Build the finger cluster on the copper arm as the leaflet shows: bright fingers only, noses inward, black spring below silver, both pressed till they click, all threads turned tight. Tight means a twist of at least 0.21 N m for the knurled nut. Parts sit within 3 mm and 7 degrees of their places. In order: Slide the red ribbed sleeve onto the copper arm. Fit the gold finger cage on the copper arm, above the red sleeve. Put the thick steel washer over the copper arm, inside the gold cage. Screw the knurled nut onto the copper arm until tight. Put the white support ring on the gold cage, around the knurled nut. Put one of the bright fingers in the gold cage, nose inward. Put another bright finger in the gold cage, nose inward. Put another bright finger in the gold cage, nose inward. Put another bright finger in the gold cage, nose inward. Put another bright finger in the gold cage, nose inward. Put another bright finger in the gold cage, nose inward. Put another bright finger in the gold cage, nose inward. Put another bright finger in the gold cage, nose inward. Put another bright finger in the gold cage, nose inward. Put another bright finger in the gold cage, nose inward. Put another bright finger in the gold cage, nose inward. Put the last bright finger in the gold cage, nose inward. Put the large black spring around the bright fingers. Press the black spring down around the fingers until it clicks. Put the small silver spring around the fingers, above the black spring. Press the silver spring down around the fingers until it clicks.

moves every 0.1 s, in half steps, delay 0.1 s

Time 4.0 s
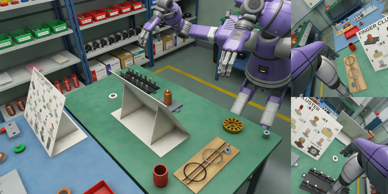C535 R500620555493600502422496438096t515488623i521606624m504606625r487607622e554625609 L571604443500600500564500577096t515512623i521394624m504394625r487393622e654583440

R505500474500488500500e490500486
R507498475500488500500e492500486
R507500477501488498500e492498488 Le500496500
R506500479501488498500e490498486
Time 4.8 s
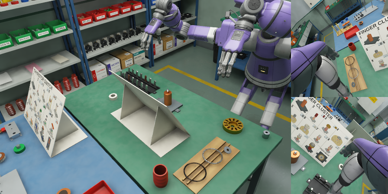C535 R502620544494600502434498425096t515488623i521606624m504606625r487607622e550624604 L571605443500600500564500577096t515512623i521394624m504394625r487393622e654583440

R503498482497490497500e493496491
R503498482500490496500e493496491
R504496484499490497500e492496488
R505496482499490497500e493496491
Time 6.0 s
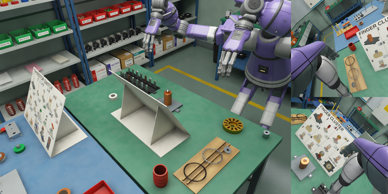C535 R504617534500600500451500413096t515488623i521606624m504606625r487607622e547619599 L571605443500600500564500577096t515512623i521394624m504394625r487393622e655583440

R501492496500494500500e501488496
R501492496500496500500e501490498
R501492496500496500500e501488498 Le500496500
R501492498e503490499
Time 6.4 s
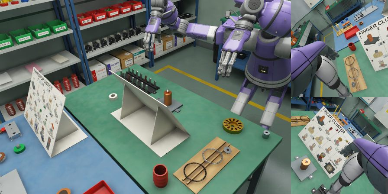C535 R504616533500600500454500411096t515488623i521606624m504606625r487607622e546617598 L571604443500600500564500577096t515512623i521394624m504394625r487393622e655582440

R500494500500498500500e503492499
R500494500500496500500e503492499
R500494500e503492499
R500494500e501492498
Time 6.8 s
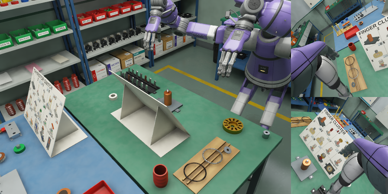C535 R504614533500600500457500410096t515488623i521606624m504606625r487607622e547615598 L571605443500600500564500577096t515512623i521394624m504394625r487393622e655582440

R500494500500498500500e501492498
hold
R500498500
R499498502
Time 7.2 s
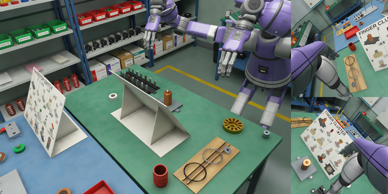C535 R504613533500600500458500409096t515488623i521606624m504606625r487607622e547614598 L571605443500600500564500577096t515512623i521394624m504394625r487393622e655583440

hold
R500498500
hold
hold
hold
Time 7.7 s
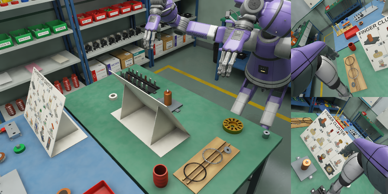C535 R504612533500600500458500409096t515488623i521606624m504606625r487607622e547614598 L571605443500600500564500577096t515512623i521394624m504394625r487393622e655583440

hold
Li501500500r500511501
Li502500500m501500500r500542494
Lm502500500r502564467
Li502500500r503552448
Lr503525455
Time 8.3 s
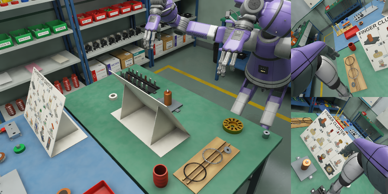C535 R504612533500600500458500409096t515488623i521606624m504606625r487607622e547614598 L571605443500600500564500577096t515512623i523394624m505394625r488449604e655583440

Lr501504475
hold
Lr500499496
B500499500
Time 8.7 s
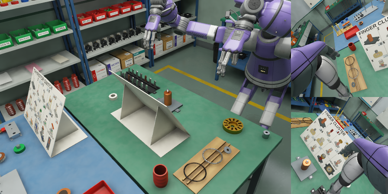C535 R504612533500600500458500409096t515488623i521606624m504606625r487607622e547614598 L571605443500600500564500577096t515512623i524395624m506394625r490460567e655583440

B500496500
B500491500
B500487500
B500483500
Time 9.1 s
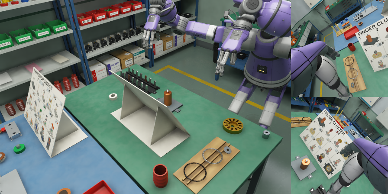C535 R503612535499600500458500409096t515488623i521606624m504606625r487607622e545614599 L569605444500600500564500577096t515512623i524395624m506394625r490459566e653583441

B500479500
B500476500
B500473500
B500470500
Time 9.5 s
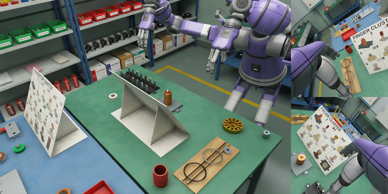C535 R495612541499600500458500409096t515488623i521606624m504606625r487607622e538614604 L562605450500600500564500577096t515512623i524395624m506394625r490459566e646583447

B500467500
B500465500
B500464500
B500463500
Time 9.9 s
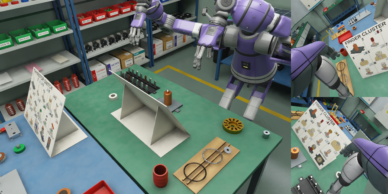C535 R484612550500600500458500409096t515488623i521606624m504606625r487607622e527614613 L550605460500600500564500577096t515512623i524395624m506394625r490459566e636583456

B500462500
B500463500
B500463500
B500464500
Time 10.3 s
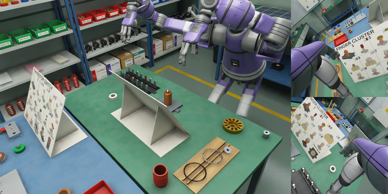C535 R469612562500600500458500409096t515488623i521606624m504606625r487607622e511614627 L536605471500600500564500577096t515512623i524395624m506394625r490459566e620583469

B500466500
B500467500
B500469501
B500473501
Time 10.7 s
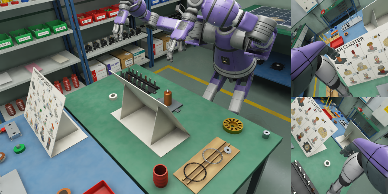C535 R459612570500600500458500409096t515488623i521606624m504606625r487607622e503614634 L526605480500600500564500577096t515512623i524395624m506394625r490459566e611583476

B500476500
B500480500
B500483500
B500487500
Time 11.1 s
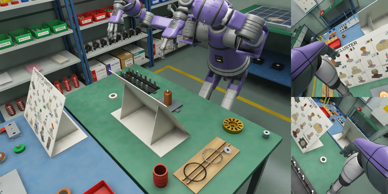C535 R452612577500600500458500409096t515488623i521606624m504606625r487607622e494614640 L518605486500600500564500577096t515512623i524395624m506394625r490459566e603583483

B500491500
B500495500
B504498500
B514500500
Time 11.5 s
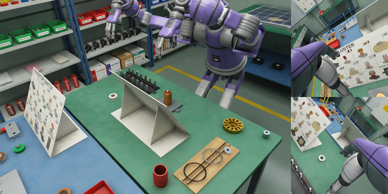C535 R449612579500600500458500409096t515488623i521606624m504606625r487607622e491614643 L516605488500600500564500577096t515512623i524395624m506394625r490459566e599583486

B527500500
B540500500
B551500500
B558500500
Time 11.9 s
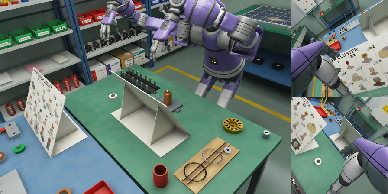C535 R441612569499600500458500409096t515488623i521606624m504606625r487607622e484614635 L508604478500600500564500577096t515512623i524395624m506394625r490459566e593583478

B559500500
B558500500
B551500500
B541500500
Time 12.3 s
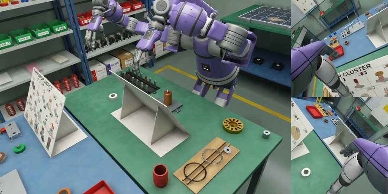C535 R424613548500600500458500409096t515488623i521606624m504606625r487607622e468614615 L491605457500600500564500577096t515512623i524395624m506394625r490459566e576583458

B530500500
B516500500
hold
hold
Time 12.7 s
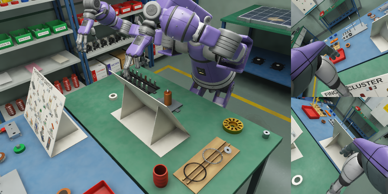C535 R417613539500600501458500409096t515488623i521606624m504606625r487607622e459614604 L483605449500600500564500577096t515512623i524395624m506394625r490459566e567583447

hold
hold
hold
hold
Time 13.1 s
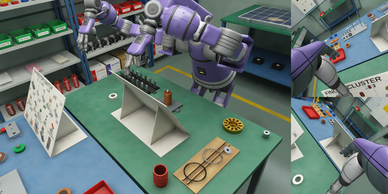C535 R417613540500600500458500409096t515488623i521606624m504606625r487607622e459614605 L484605449500600500564500577096t515512623i524395624m506394625r490459566e568583447

hold
E502500
E518500
E545500
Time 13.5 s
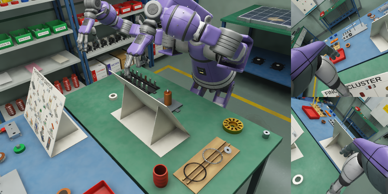C535 R417612540500600500458500409096t515488623i521606624m504606625r487607622e459614605 L484605450500600500564500577096t515512623i524395624m506394625r490459566e568583447

E569500
E578500
E562500
hold
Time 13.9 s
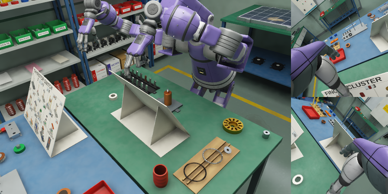C535 R417612540500600500458500409096t515488623i521606624m504606625r487607622e459614604 L484605449500600500564500577096t515512623i524395624m506394625r490459566e568583447

hold
hold
hold
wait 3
L511512458500502500500t500495501i500509501m500506500
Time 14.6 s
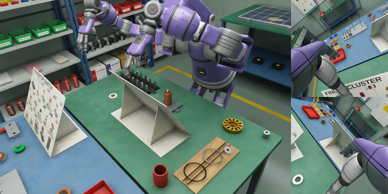C535 R417612540500600500458500409096t515488623i521606624m504606625r487607622e459614604 L484605450500600500564500577096t515512623i524395624m506394625r490459566e568583447

L521524414500506500500t500489501i500514501m500511500
L528534385500512500500t500489501i500513500m500512500
L529536381500516500500t500494500i500504500m500510500
L530536379500518500500t500495500i500502500m500505500e549536466
